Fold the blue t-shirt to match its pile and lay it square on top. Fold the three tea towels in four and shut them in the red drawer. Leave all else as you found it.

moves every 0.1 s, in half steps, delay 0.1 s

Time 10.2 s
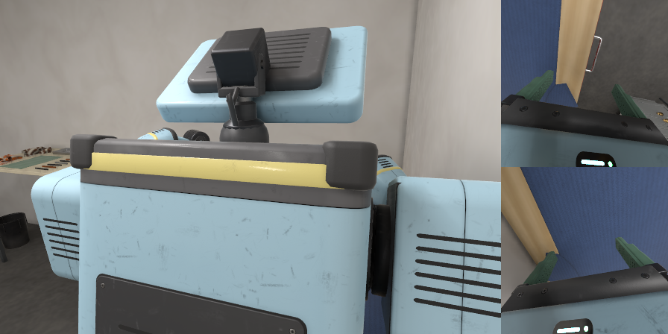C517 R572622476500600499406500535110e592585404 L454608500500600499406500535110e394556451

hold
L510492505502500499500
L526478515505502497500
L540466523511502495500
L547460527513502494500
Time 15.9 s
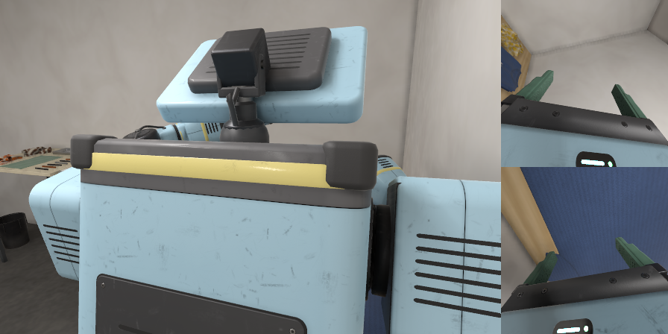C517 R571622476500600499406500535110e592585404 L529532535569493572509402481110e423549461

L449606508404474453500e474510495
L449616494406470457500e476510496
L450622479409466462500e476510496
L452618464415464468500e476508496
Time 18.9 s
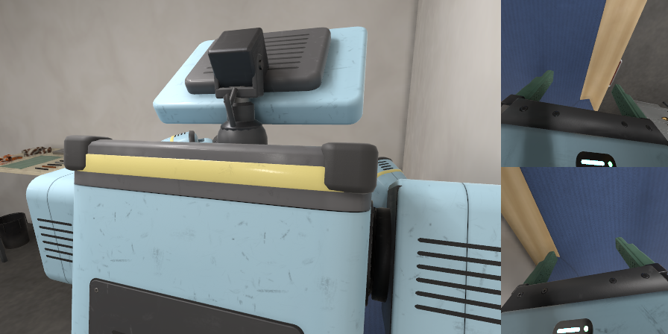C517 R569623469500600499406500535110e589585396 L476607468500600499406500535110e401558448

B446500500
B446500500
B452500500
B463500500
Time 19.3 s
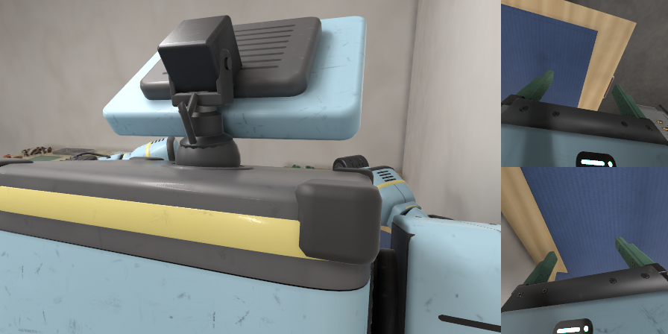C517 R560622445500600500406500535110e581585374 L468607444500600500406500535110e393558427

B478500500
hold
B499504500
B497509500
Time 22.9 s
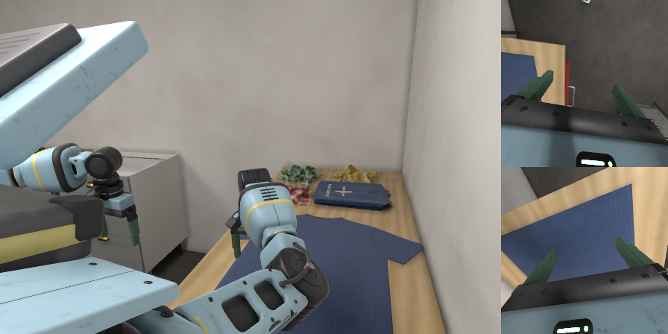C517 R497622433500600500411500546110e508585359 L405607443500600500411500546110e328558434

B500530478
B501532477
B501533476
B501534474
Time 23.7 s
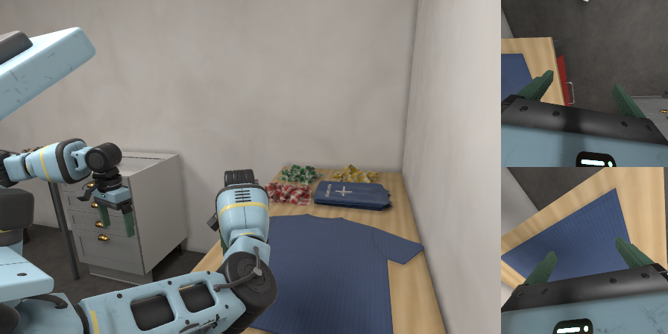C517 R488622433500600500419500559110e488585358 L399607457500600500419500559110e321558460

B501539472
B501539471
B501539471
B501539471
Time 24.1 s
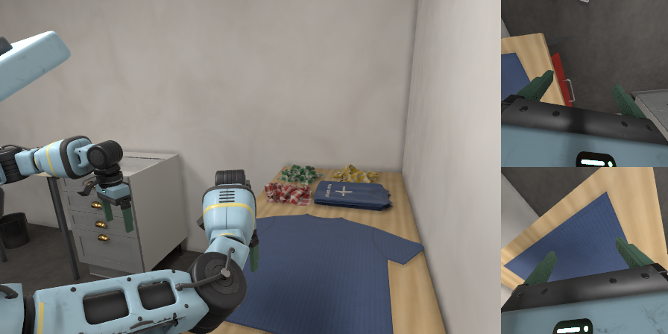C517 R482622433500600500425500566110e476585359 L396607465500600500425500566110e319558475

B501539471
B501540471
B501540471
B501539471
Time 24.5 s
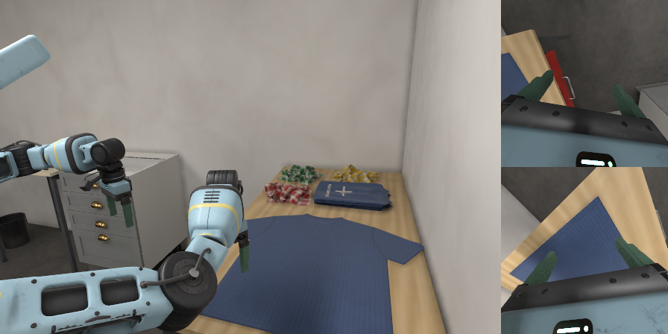C517 R477622434500600500431500573110e464585361 L394607474500600500431500573110e318558491

B501538472
B501538472
B501537473
B501536473
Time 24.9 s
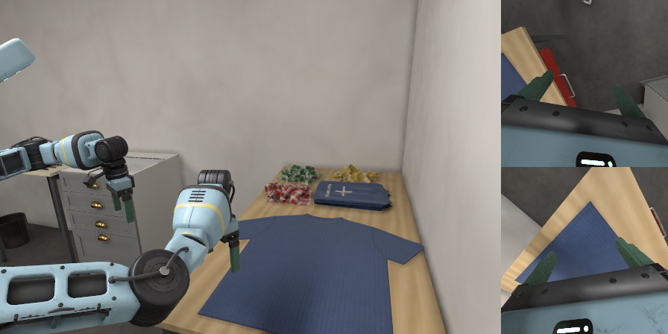C517 R472622436500600500438500578110e453585364 L393607483500600500438500578110e319558506

B501535474
B501535475
B500534476
B500532476
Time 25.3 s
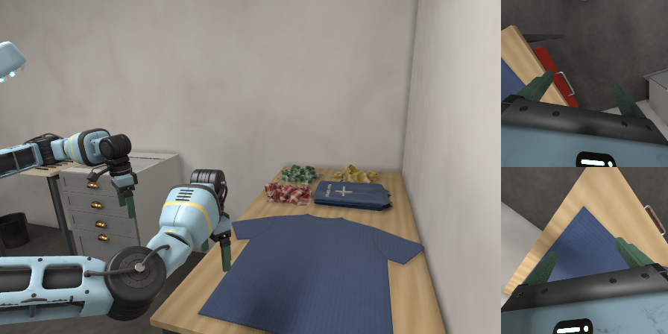C517 R468622438499600500444500583110e443585367 L392607491500600500444500583110e321558519

B501530477
B501529479
B500528480
B500526481
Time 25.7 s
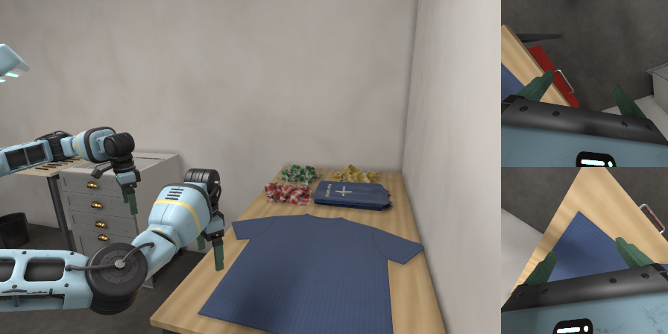C517 R465622439499600500449500586110e436585370 L393607496500600500449500586110e322558528

B501524482
B501522484
B500520485
B500518486
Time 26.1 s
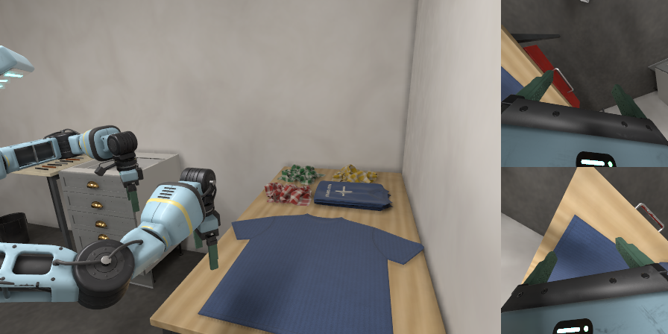C517 R462622441499600500454500589110e430585373 L393607502500600500454500589110e325558537

B500516488
B500514490
B500512491
B500510492
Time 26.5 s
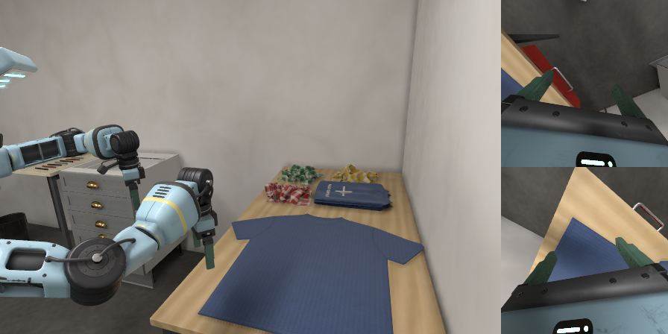C517 R460622442499600500458500591110e425585376 L393607505500600500458500591110e327558545

B500508494
B500506496
hold
hold
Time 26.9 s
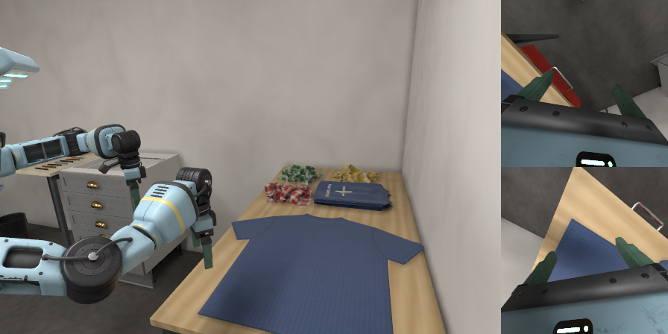C517 R459622442500600500459500591110e423585377 L394607507500600500459500591110e328558547

hold
hold
hold
hold
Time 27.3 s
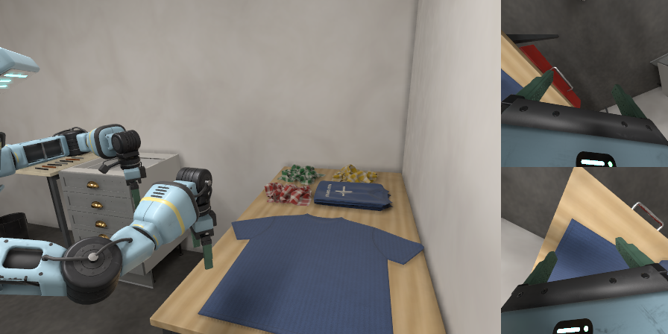C517 R460622442499600500459500591110e423585377 L394607507500600500459500591110e328558547

hold
B500502498
B501505496
B502507495
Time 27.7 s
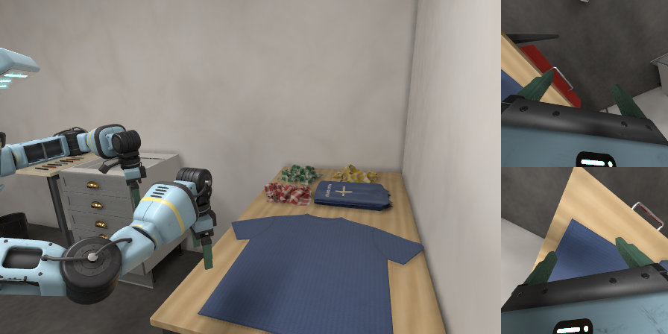C517 R460622442499600500459500591110e423585377 L394607507500600500459500591110e328558548

B502509494
B502512492
B502514490
B503516489
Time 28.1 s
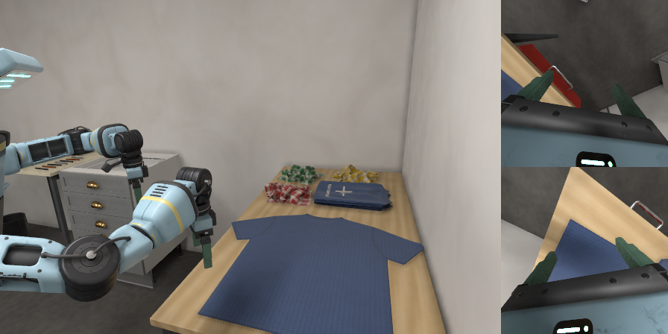C517 R459622443499600500461500592110e421585379 L395607509500600500461500592110e330558551

B503517488
B504519487
B504521485
B504523483
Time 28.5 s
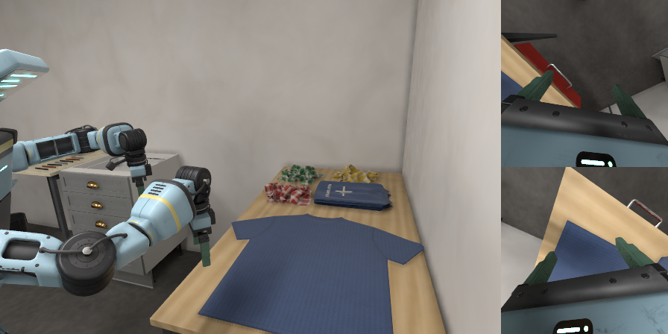C517 R458622446499600500465500594110e417585383 L397607515500600500465500594110e334558560

B505525482
B505527482
B506528480
B506530479
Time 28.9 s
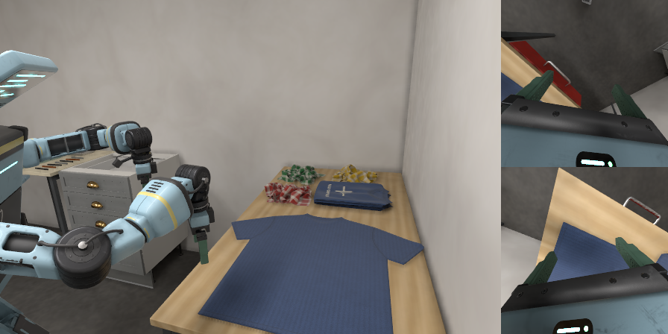C517 R457622449499600500471500596110e413585389 L400607522500600500471500596110e340558570

B506531478
B506532477
B507534476
B507535476
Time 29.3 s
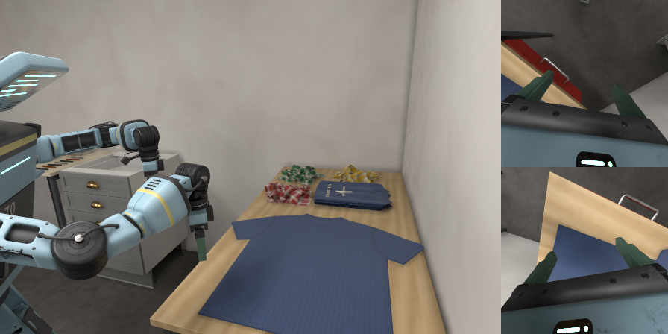C517 R457622452499600500477500597110e409585395 L404607528500600500477500597110e346558579

B507536475
B507536474
B508537473
B508538473
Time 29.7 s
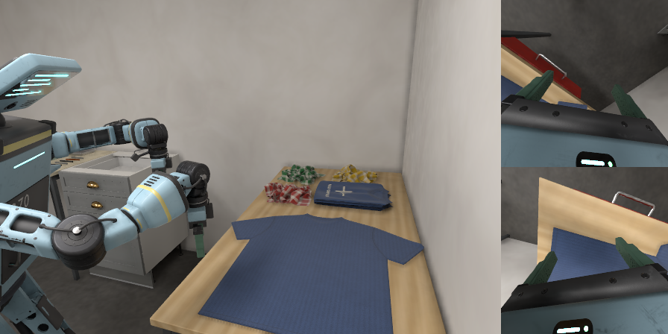C517 R456622458499600500486500599110e403585405 L411607538500600500486500599110e359558595

B508539473
B508539473
B508539472
B508539472
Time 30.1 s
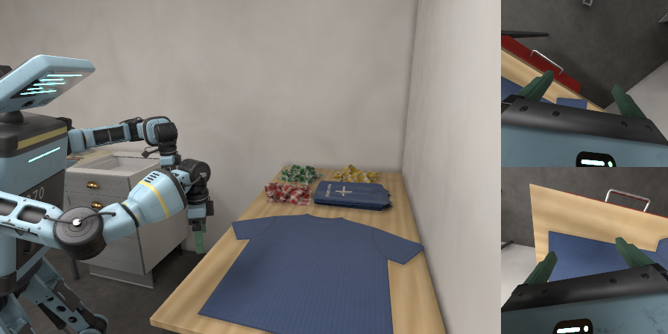C517 R456622463499600500494500600110e399585415 L418607547500600500494500600110e371558608

B508539472
B508539473
B508539473
B508539472
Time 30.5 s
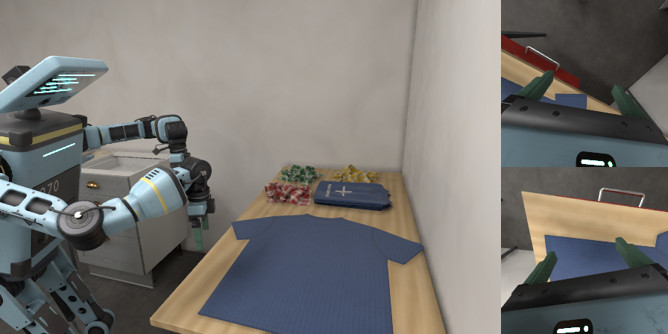C517 R457622468499600500503500600110e395585425 L425607555500600500503500600110e384558620

B507539472
B507538473
B507537474
B508536475
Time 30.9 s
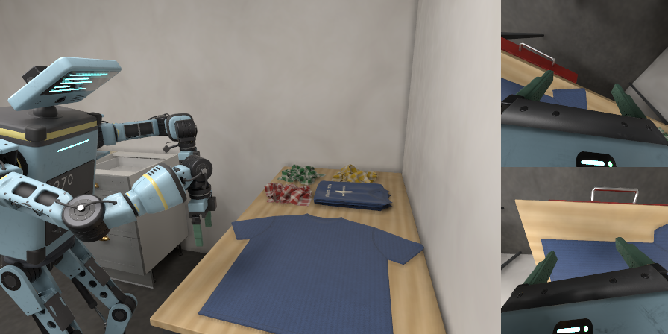C517 R457622473499600500511500599110e392585435 L433607562500600500511500599110e397558630

B507535476
B507534476
B507533476
B506531477
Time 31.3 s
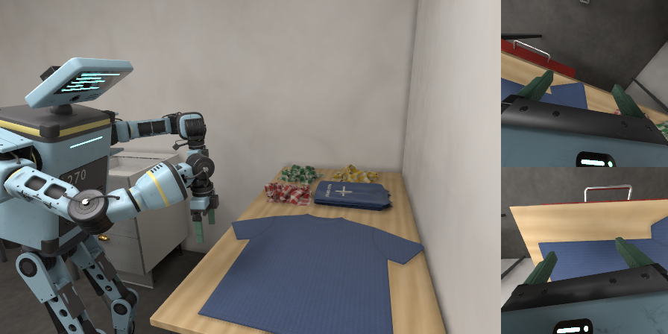C517 R458622476499600500518500598110e391585442 L440607567500600500518500598110e407558637

B506530479
B506529480
B505528481
B505526482
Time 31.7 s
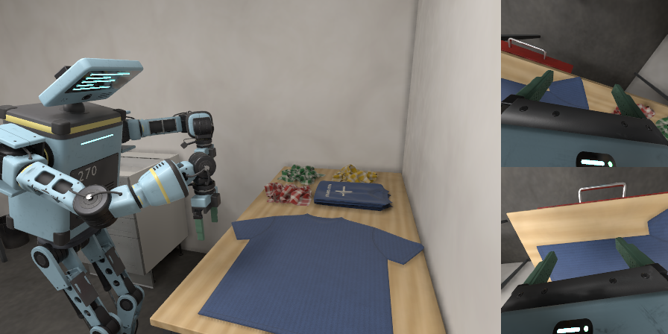C517 R459622481499600500525500597110e390585453 L448607572500600500525500597110e422558645

B505524483
B504522484
B503520486
B503518487
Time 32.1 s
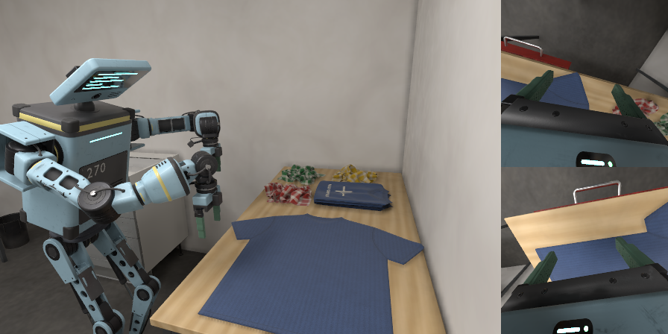C517 R460622483499600500530500596110e390585459 L454607575500600500530500596110e431558649

B503516488
B503514490
B503512492
B502510493
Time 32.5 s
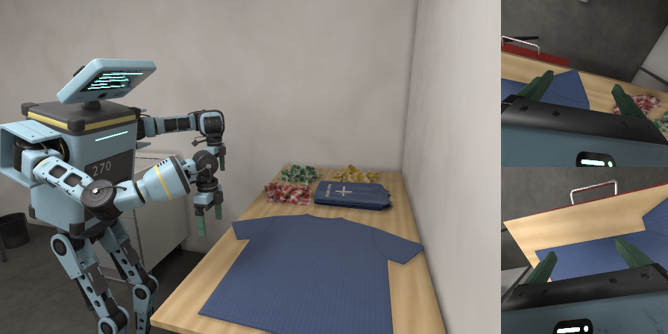C517 R461622485499600500533500595110e390585463 L458607577500600500533500595110e437558652

B501508494
B501506496
B501504498
hold
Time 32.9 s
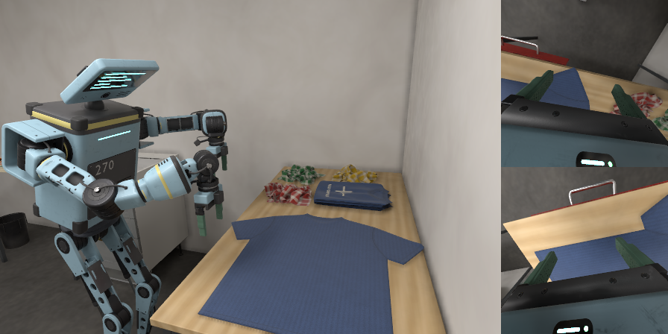C517 R461622486499600500534500594110e390585464 L459607578500600500534500594110e439558653

B506500500
B517500500
B530500500
B541500500
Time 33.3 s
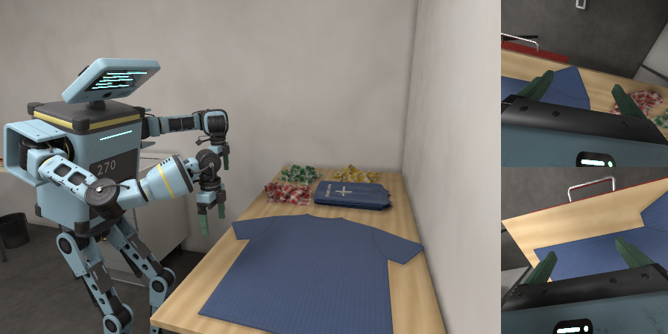C517 R467621484500600500534500594110e396585462 L465606576500600500534500594110e446557651

B550500500
B557500501
B561500501
B563500501
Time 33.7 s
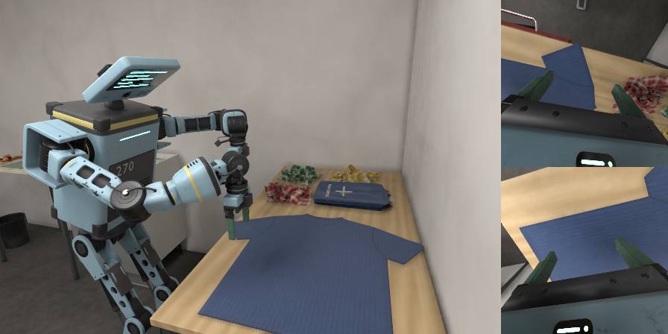C517 R491622475500600500534500594110e420585454 L488607568500600500534500594110e469558643

B562500500
B559500500
B553500501
B545500501
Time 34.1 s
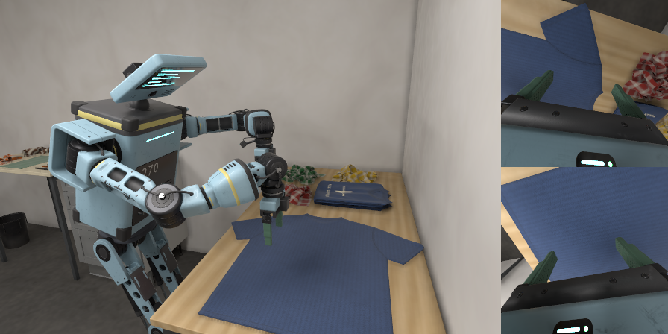C517 R517622467499600500533500594110e445585445 L514607559500600500533500594110e494558634

B536500500
B525500500
B513500500
hold
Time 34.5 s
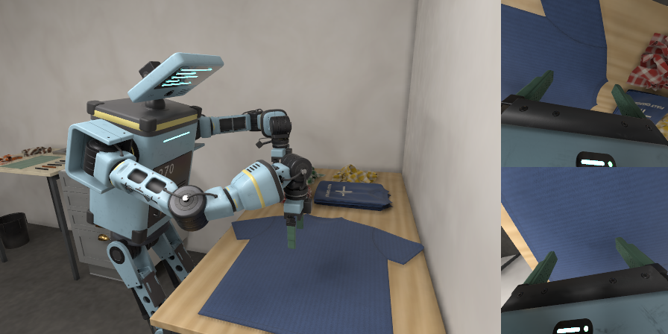C517 R528623463499600500533500594110e456585441 L526607555499600500533500594110e505558630

hold
hold
hold
hold
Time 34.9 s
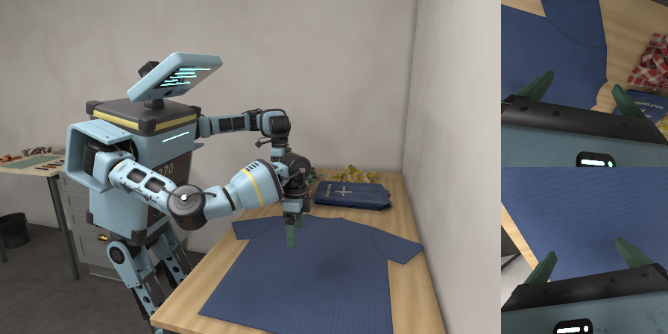C517 R527622463499600500533500594110e456585442 L524607555500600500533500594110e505558630

hold
hold
hold
hold
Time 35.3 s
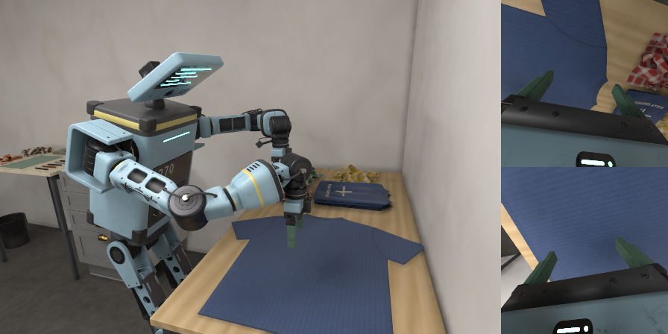C517 R527622463499600500533500594110e456585441 L525607555500600500533500594110e505558630

hold
R480498491499500498460e483504473 L486502499500494500460
R456494482499500494460e464506445 L467504499500488500460
R440492475499500494460e451502427 L455506499500486500460
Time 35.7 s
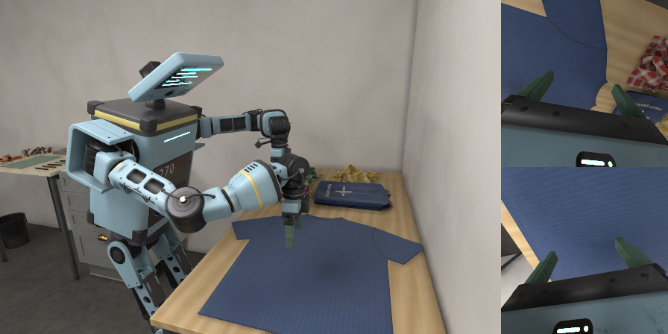C517 R524622462501600499533500594101e455585439 L523607555500600500530500595102e505558630

R432492473499500494460e445490421 L452508499500484500460
R425494469499500494471e434478416 L448512499500482500470
R419488467498500492500e428474420 L442508498500480500500
R413490464498500492500e421488429 L436510499499478503500
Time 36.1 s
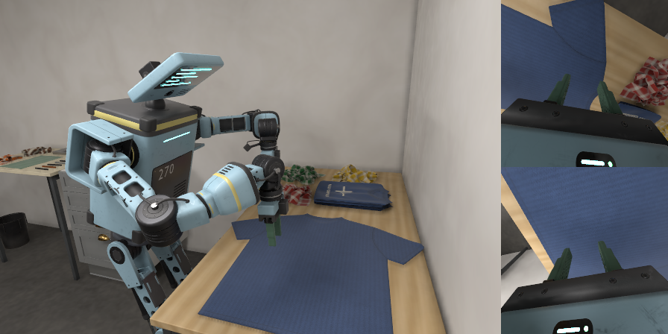C517 R507619455508600497533500594050e438582418 L510609555501600500516500599050e504558632

R408492465498500492500 L433512498499476503500
R410490464498500492500 L435510497500476500500
R412490463498500492500 L436510499500478500500
R413490464498500492500 L438512498500480500500
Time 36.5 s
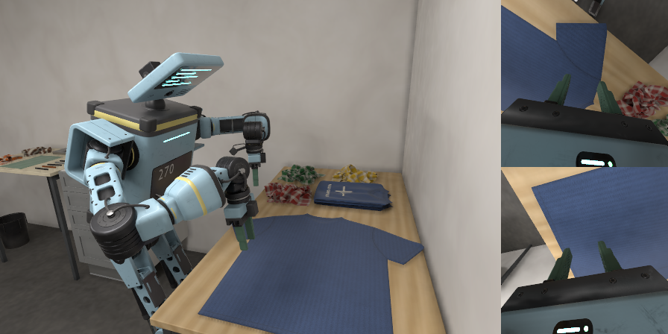C517 R487617447515599495533500594050e418581405 L495612555500600500498500600050e504560632

R416490467498500492500 L441510499500480500500
R423490470498498492500 L443508499500480500500
R429492473499498494500 L448508499501482502500
R440494475497500495500 L457508498499484503500e505500485
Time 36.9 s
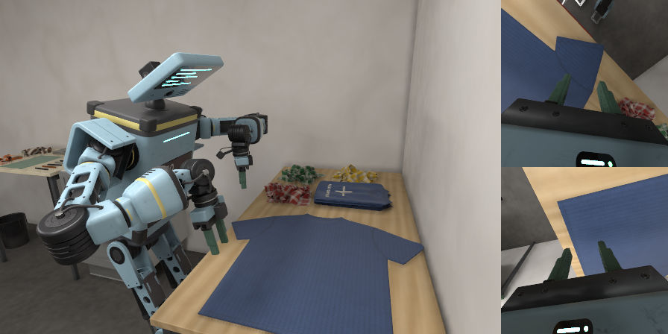C517 R469615440521597493532500595050e397576398 L482614555500600500483500599050e506562629

R452494480498500497500 L467506499498488501500
R472496489499500498500 L481504500500494500500
hold
L500500500
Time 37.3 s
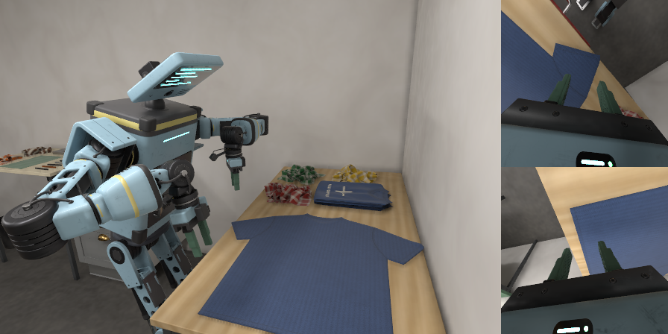C517 R462614437523597492533500595050e388572397 L477615555500600500477500597050e506562627

hold
R500502500 L500500500
R499514498e500514500 L500512500501500502500e503528498
R499532498501500502500e503538498 L500532500e510564494
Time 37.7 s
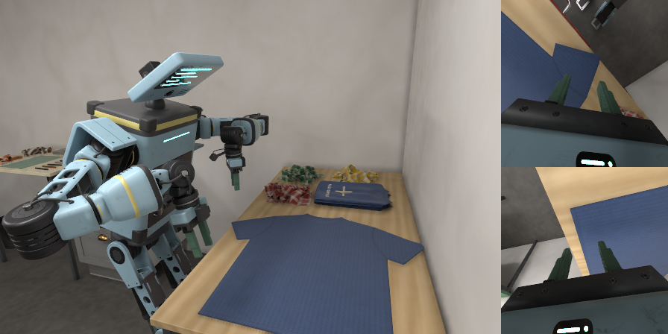C517 R462615437523597492533500595050e388572397 L478615555500600500477500597050e506562627

R500546500502500503500e507558496 L497558502502500508500e516586492
R501552502e507564496 L492580502504500514500e515592493
R500548500e505560497 L492586502504500514500e511586495
R500540500e505556497 L490576504505500511500e510576496
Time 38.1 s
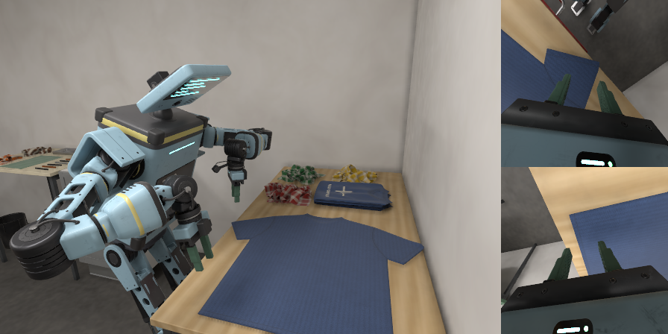C517 R462627437521597493533500595050e390586396 L476632555491600503477495597050e509584626

R500536500e505550497 L490562504504500510500e509568495
R500538500499500498500e503550498 L492562502504500510500e507566496
R500534500e503550498 L492558502502500508500e506562499
R502534499e503550498 L492556502501500506500e505560497
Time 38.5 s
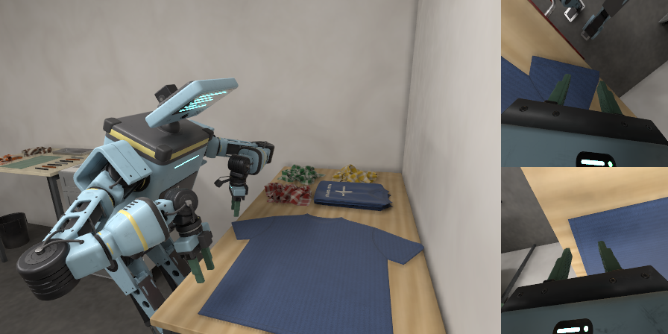C517 R462635437522597492533500595050e390598395 L474646556483598506478491597050e511599625

R502528499499500498500e506550499 L494546501503500505500e505554497
R503516501e510552501 L497528502502500503500e507538496
Re511538503
hold
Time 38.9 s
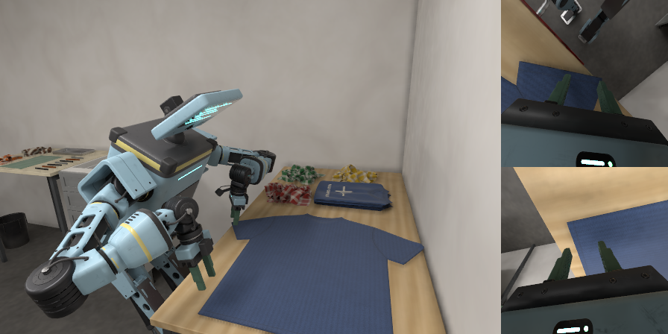C517 R463639437523597492533500595050e393608395 L473653556481598507478489597050e512607624

R500500500500500500500
hold
hold
R500504500 L500504500
Re495500503 Le497496502
